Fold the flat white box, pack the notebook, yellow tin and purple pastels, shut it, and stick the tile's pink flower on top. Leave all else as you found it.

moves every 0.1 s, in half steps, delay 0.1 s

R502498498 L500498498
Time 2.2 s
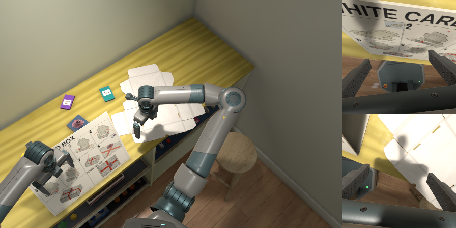C560 R498812410500600500553500585128e582734403 L414798338500600500553500585128e380742261

R502496498 L500496498
R500490498e496492502 L500490498e500494502
R500480498e496482502 L502480496e500484502
R500468496e496470502 L502468496e500472502
R502458496e496460502 L502458496e500462502
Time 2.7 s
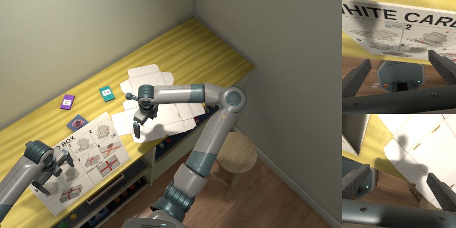C560 R498810411500600500553500585128e582732402 L414797338500600500553500585128e380739261

R502448496e498452502 L500450496e500454502
R502440498e498444500 L500440498e502446502
R502434498e496442498 L500434498e502444504
R500434498e496442498 L502434498e502444504
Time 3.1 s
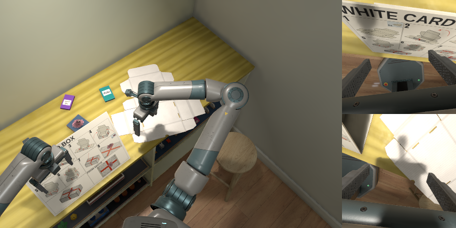C560 R498802410500600500553500585128e582723402 L414788338500600500553500585128e381731261

R500438496e496444500 L502440496e502448504
R500446496e496448502 L502448496e500450502
R502448496e496448502 L500448496e500450502
R502446498e496448502 L500446498e500450502
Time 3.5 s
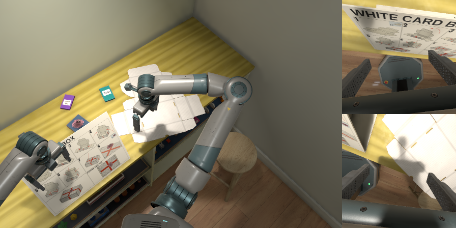C560 R498792410500600500553500585128e582714402 L414779338500600500553500585128e381722261

R502446498e496448502 L500446498e500450504
R502446498e496448502 L502448496e500450504
R502444496e496448502 L502446496e500450504
R500444496e496448502 L502446496e500450502
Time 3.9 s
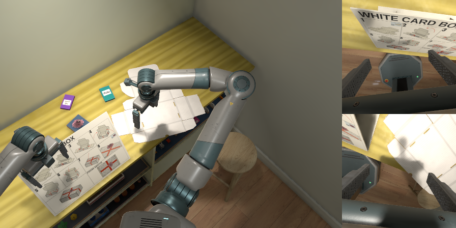C560 R498783411500600500553500585128e582706402 L414770338500600500553500585128e381713261

R500444496e496448502 L500444498e500450504
R500448498e496448502 L500446498e500450504
R502448498e496448502 L500448498e500450504
R502444498e496446502 L502446496e500448502
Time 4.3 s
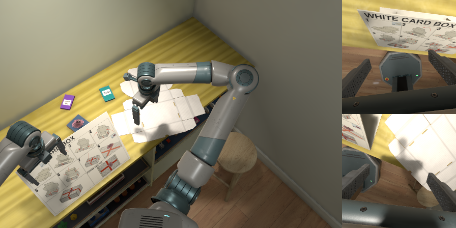C560 R498775411500600500553500585128e582697402 L414761338500600500553500585128e381705261

R502444496e496446502 L502446496e500448502
R502442496e496444502 L502442496e500448502
R502444496e496446502 L502444496e500448504
R502444498e496446502 L502444496e500448504
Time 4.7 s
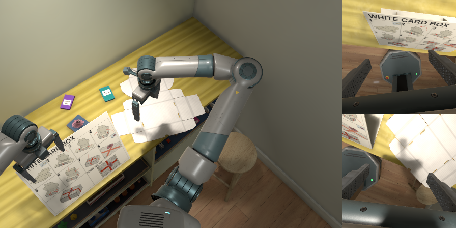C560 R498766410500600500553500585128e582688402 L414752338500600500553500585128e381696261

R500444498e496446502 L500444496e500448504
R500444498e496446502 L500444498e500448504
R500444496e496446502 L500444498e500448504
R502444496e496446502 L502444496e500448504
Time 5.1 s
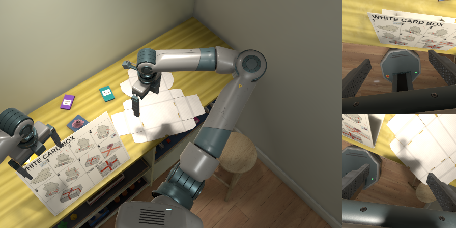C560 R498757411500600500553500585128e582679402 L414743338500600500553500585128e381687261

R502444496e496446502 L502444496e500448502
R502442496e496446502 L502444496e500448502
R502444496e496446502 L500446496e500448502
R502444496e496446502 L500446496e500448504
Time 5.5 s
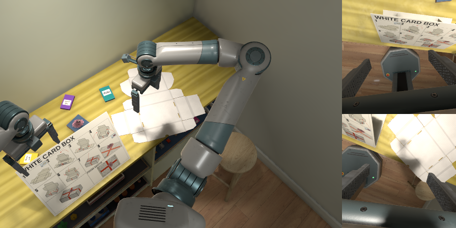C560 R498748411500600500553500585128e582670402 L414734338500600500553500585128e381678261

R502448498e496446504 L500448496e500450504
R500454498e494450506 L502454496e498452504
R500464498e494460506 L502464496e498462504
R500474496e494472504 L502474498e498476504
